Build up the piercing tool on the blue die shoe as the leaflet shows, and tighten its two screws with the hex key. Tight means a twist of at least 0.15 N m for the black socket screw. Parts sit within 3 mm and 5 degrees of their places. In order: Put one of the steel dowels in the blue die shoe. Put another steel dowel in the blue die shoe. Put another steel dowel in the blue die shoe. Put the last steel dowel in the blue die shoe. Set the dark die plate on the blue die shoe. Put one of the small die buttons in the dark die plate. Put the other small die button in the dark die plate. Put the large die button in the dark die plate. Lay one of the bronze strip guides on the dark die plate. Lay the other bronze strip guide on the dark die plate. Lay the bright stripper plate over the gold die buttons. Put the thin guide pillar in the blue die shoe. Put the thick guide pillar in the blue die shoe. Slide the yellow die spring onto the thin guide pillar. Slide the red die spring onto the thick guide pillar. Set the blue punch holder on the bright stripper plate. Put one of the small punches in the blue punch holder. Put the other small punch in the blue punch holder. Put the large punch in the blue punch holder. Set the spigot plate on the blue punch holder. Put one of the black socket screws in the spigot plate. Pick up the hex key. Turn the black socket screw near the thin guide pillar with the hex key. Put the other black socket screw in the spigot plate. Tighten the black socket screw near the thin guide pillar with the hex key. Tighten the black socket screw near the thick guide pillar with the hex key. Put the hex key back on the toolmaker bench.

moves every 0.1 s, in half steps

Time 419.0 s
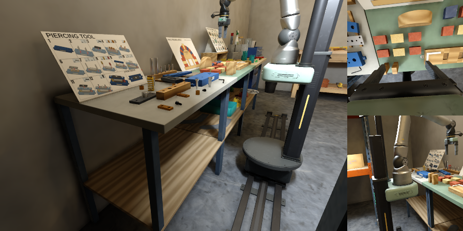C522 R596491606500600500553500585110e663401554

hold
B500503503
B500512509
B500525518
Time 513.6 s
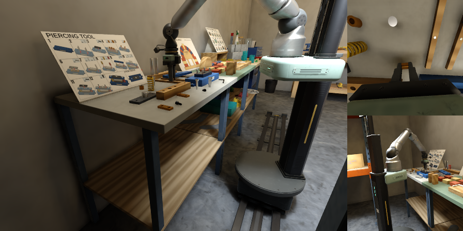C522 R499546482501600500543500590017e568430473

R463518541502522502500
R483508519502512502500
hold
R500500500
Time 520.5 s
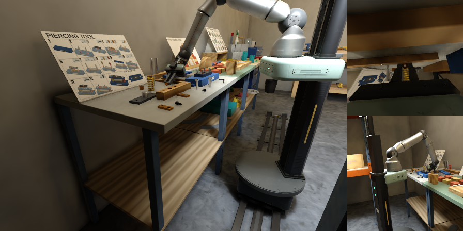C522 R494550487457557430585500448016e568440521

R506450503505500497500
R525432510518500489500
R544428517532500481500
R561442524541500474500
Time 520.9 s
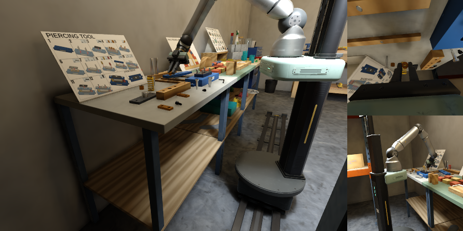C522 R501535490464572441585500448017e575424513

R568466529548498469500
R572482532550498468500
R571488534550500468500
R573492536552500468500
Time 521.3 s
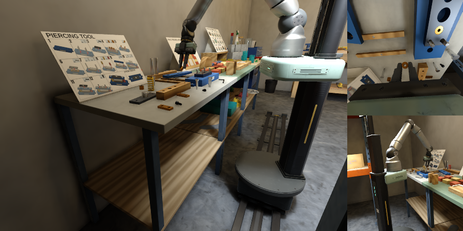C522 R515531496481593468585500448017e583410493

R573492536552500468500
R573490534552500468500
R573490534552500468500
R573490534552500468500
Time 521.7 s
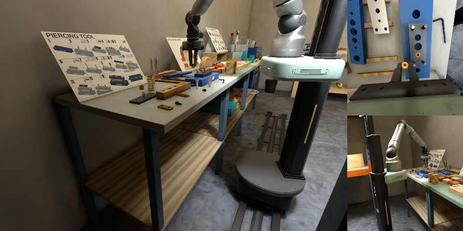C522 R531529504504600505585500448017e587407472

R573490536552500468500
R573500536552500468500e497548392
R567512533550500470500
R549528524536500478500
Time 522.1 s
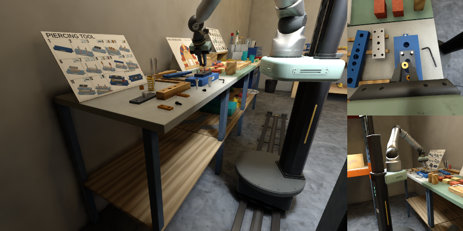C522 R548530512527586544585500448017e587416450

R528536515520500487500
R511526506
hold
hold
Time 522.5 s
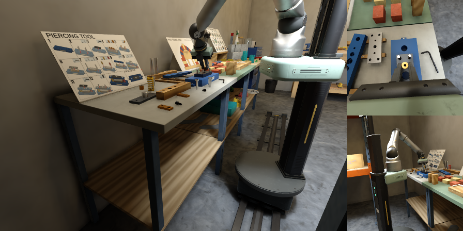C522 R551534513530582549585500448017e584423445

hold
R500500500
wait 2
R500508500502500498500
R498516500
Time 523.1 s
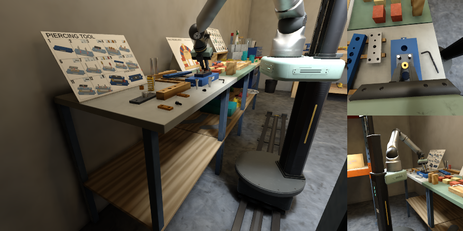C522 R551535513530582549585500448017e584424445

R498516498
R500512500
hold
hold
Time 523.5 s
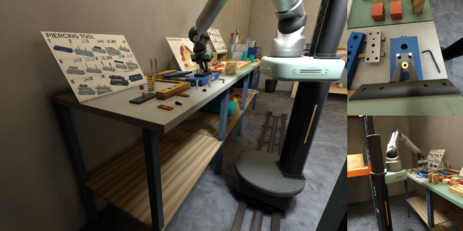C522 R550538513531581549585500448017e582426444

hold
hold
hold
R500500500500500500528
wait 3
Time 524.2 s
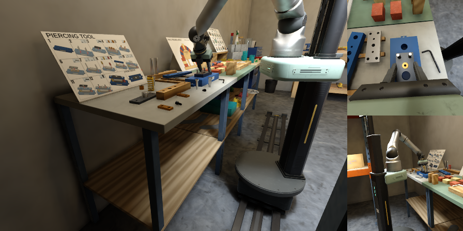C522 R550538513531581549585500448045e582426444

R500486500
R498462498
R482440489495500503500
R454426474490500509500
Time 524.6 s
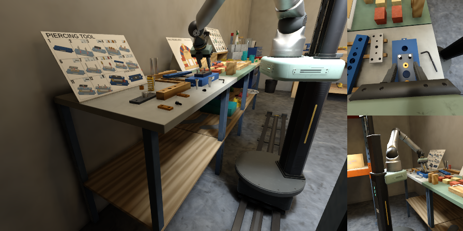C522 R549530512530583548585500448045e586421445

R425430461484502512500
R405450450479504515500
R393470446475504518500
R390482441474504520500
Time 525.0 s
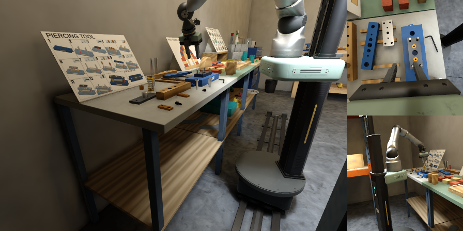C522 R532519503522590537584501446045e587416452

R388488441474504520500
R386492439472504520500
R386492439472504520500
R388492439472502520500
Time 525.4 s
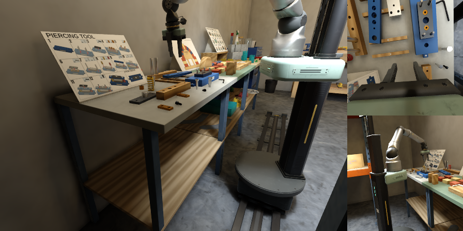C522 R507516489509598517582502443045e579420458

R386496439472502520500
R386504441472504520500
R388520441473504518500
R392536442473504518500
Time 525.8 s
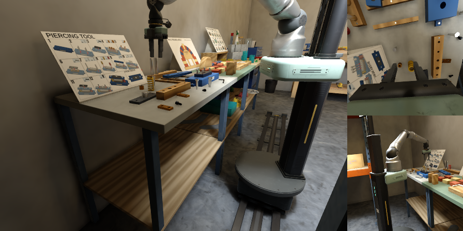C522 R482515476495600497580502441045e569432465

R407560450475504516500
R427586462480502513500
R451592476487502508500
R478578488493502505500
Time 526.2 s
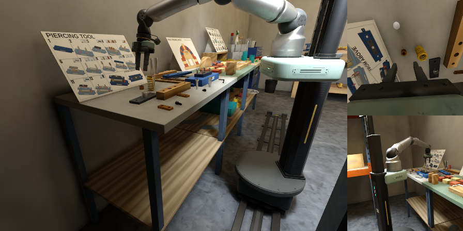C522 R464529466486597481579500439045e559451471

R493550495
R498522498
R500506500
hold
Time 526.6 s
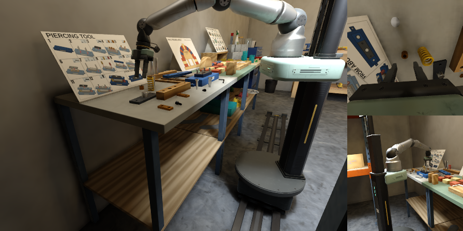C522 R462538465484597480579500438045e558455472

hold
hold
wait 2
R500516500
R500532500
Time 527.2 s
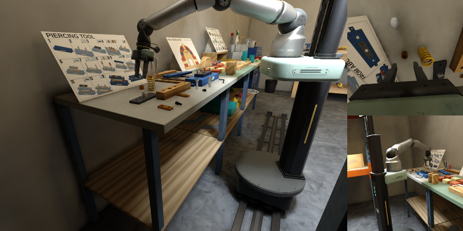C522 R462539465484597480579500438045e558455472

R500542500
R500544500
R500534500
R500522500
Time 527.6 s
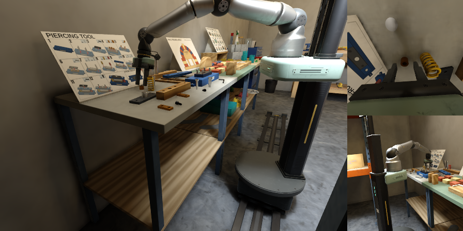C522 R462548465484597480579500438045e556461472

R500510500
hold
hold
hold
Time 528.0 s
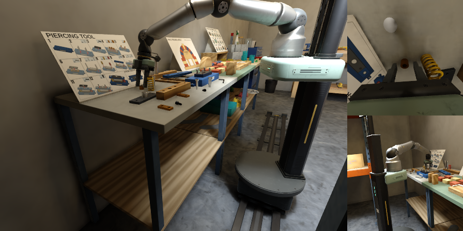C522 R462549465484597480579500438045e556461472

R500500500500500500460
R500500500500500500460
R500500500500500500473
hold
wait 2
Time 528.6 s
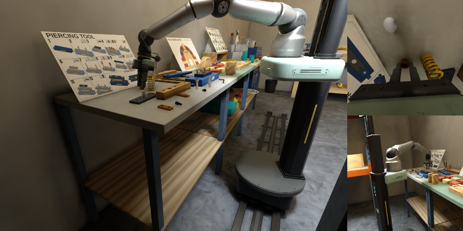C522 R462549465484597480579500438021e556461472

R500478502500500500504
R504452503
R521424509
R539412519
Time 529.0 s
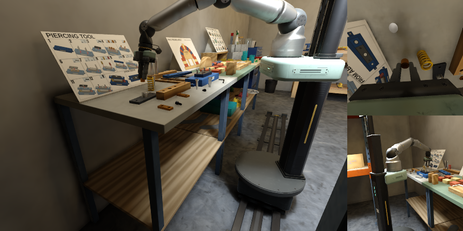C522 R465537467484597480579500438021e558452471

R564420531
R583442540e552390494
R596462546e555400499
R601478549
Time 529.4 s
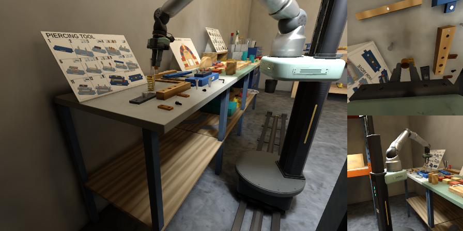C522 R484526476484596479579500438021e570428471

R603490551
R603496551
R603498551
R603500551500498498500
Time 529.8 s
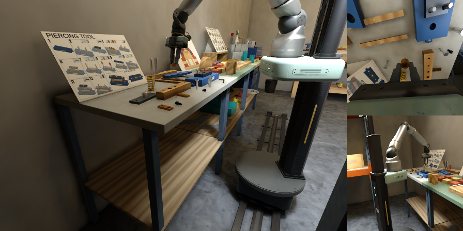C522 R504524485484596479579500438021e582412476

R603500551
R603500551
R603500551
R603504551
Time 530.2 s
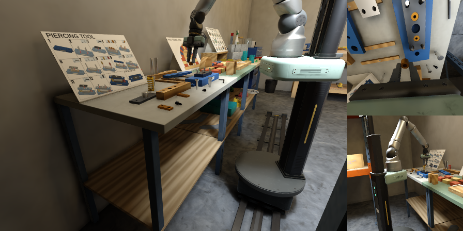C522 R530524498484597479579500439021e593401484

R599518549
R588534543
R558542528
R528540515
